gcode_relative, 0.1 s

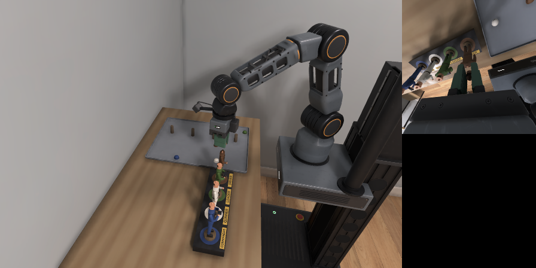R 416 229 190, -1 -1 -100, -22 -98 1, 13. Base. Camera 361 884 683, 15 -80 -58, -98 -21 3

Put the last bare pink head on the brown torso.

G91 G1 X0.1 Y0.6 Z-2.8 A0.0 B0.0 C0.0 S0.0
